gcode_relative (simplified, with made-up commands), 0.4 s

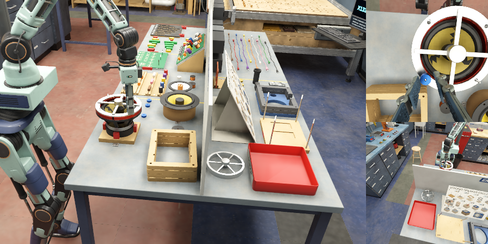R 484 -75 171, 1 1 -100, -31 95 1, 34. Base. Camera 739 -1230 831, -3 85 -53, 100 6 4

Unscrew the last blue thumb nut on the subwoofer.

G91 G1 X-0.1 Y0.3 Z0.0 A0.1 B0.0 C-0.4 S20.7
